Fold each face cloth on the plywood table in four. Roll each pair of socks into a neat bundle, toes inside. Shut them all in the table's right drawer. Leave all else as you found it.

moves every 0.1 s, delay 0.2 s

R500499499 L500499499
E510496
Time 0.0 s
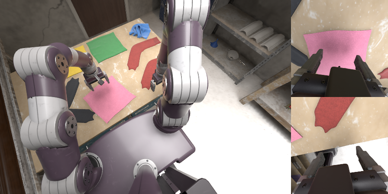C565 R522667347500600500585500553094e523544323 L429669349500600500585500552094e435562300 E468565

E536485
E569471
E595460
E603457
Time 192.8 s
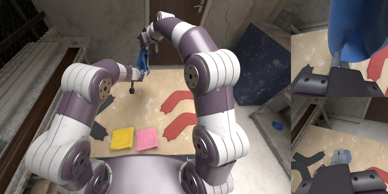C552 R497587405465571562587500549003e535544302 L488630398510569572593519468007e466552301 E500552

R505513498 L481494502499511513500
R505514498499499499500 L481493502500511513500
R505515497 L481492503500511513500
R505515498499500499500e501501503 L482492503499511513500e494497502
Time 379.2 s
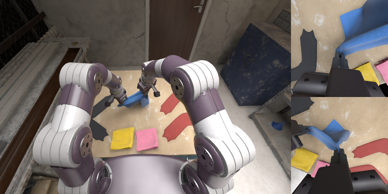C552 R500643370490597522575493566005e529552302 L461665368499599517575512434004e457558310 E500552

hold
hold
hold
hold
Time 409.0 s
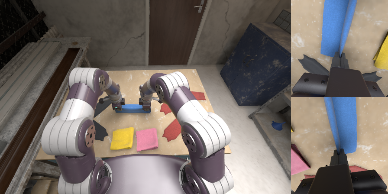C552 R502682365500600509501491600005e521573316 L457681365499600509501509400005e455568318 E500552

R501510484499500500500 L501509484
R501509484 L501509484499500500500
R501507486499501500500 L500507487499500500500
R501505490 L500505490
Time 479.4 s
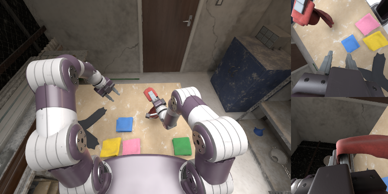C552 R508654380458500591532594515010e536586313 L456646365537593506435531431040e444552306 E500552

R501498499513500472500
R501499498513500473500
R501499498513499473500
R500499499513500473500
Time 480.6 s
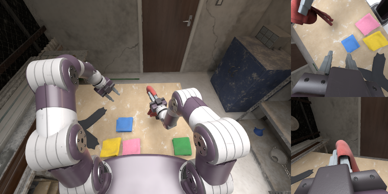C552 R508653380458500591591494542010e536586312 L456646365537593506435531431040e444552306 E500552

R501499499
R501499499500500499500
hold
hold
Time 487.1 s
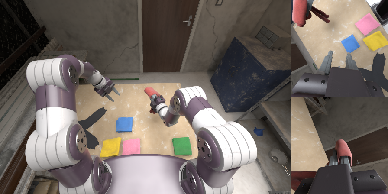C552 R508656381458514589517404523010e537581310 L456646365537593506435531431040e444552306 E500552

R500499500504498487500
R500499500503499490500
R500499500502500494500
R501499499501500498500
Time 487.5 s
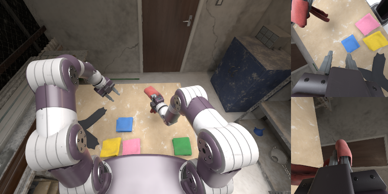C552 R508656381458517589496402517010e537580309 L456646365537593506435531431040e444552306 E500552

hold
hold
hold
hold
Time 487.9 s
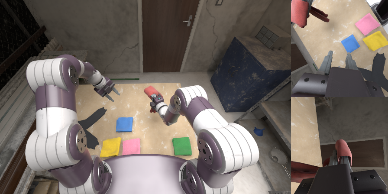C552 R508656382459518590493402516010e537580309 L456646365537593506435531431040e444552306 E500552

hold
hold
hold
hold
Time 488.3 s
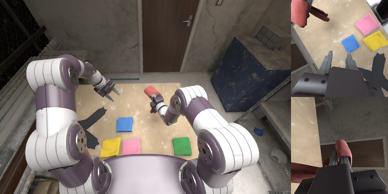C552 R508656382459518590493402516010e536580309 L456646365537593506435531431040e444552306 E500552

hold
hold
hold
hold
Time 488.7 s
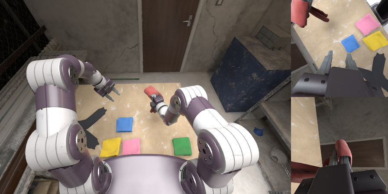C552 R508656382459518590493402516010e536580309 L456646365537593506435531431040e444552306 E500552

hold
hold
hold
hold
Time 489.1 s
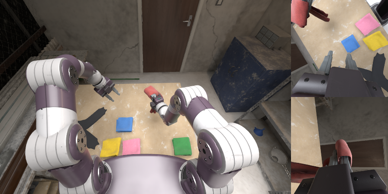C552 R508656382459518590493402516010e536580309 L456646365537593506435531431040e444552306 E500552

R500499499501499497500
R500498500503498492500
R499497500505498488500
R499497501506497485500
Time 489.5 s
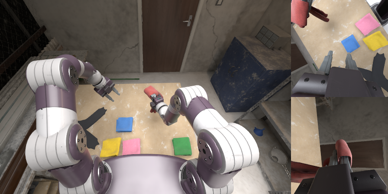C552 R508656382459518589489402515010e537580309 L456646365537593506435531431040e444552306 E500552

R499497501506497484500
R500497501506497484500
R500497501506497484500
R500496501506497483500
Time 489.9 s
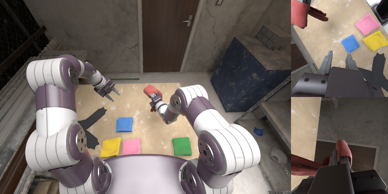C552 R508655382459520589467406506010e536578308 L456646365537593506435531431040e444552306 E500552

R499497501506497483500
R499497501506496484500
R499497501507496484500
R500497501507497483500
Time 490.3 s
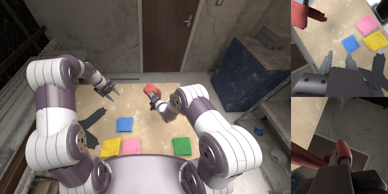C552 R507654383460522589445417496010e536577307 L456646365537593506435531431040e444552306 E500552

R500497501506497484500
R499496501506497484500
R499496501507497484500
R499497501507496484500
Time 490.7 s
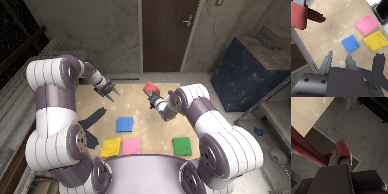C552 R507653385461523589426434485010e536576307 L456646365537593506435531431040e444552306 E500552

R499497501506496484500
R500497501506497484500
R500497501507497484500
R499496501507497484500
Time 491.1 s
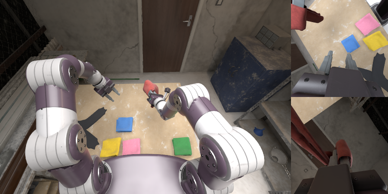C552 R506652386463524590414456476010e535575306 L456646365537593506435531431040e444552306 E500552

R499497501505497487500
R500498500503498491500
R501498499502499495500
R500498499
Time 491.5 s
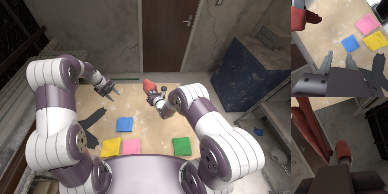C552 R506651386464524590408477469010e534574306 L456646365537593506435531431040e444552306 E500552

hold
hold
hold
hold
R501499499
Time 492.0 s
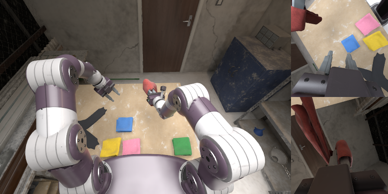C552 R506651387464524590407480469010e534574306 L456646365537593506435531431040e444552306 E500552

hold
hold
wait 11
R498495501500499499500
R493487508499498497500
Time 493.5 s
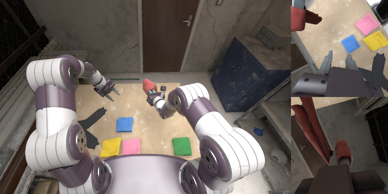C552 R506651387464524590407480469010e534574306 L456646365537593506435531431040e444552306 E500552

R487475515498496495500
R484462520496495493500
R486449523495495490500
R493438521495497489500
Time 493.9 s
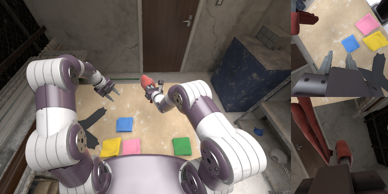C552 R502644392462528588408484465010e534570305 L456646365537593506435531431040e444552306 E500552

R501431517496500489500e507466478
R510431510496503489500e508472475
R516435505495505491500e507476477
R518448501496506493500
